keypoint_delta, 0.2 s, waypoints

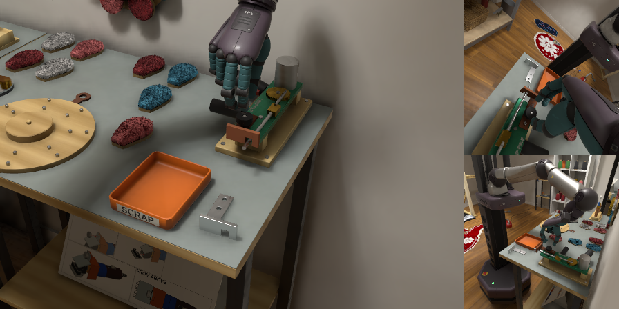R 37 412 702, 0 100 0, -44 0 -90, 30, tips 15 24 124, 24 69 125, 6 69 125, -10 40 66, -22 39 60. Base. Camera 519, 2 60 80, 100 -4 0

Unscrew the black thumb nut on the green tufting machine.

R500505500498499497500499506t500500501m500500500r499500500l500500500 B500500500
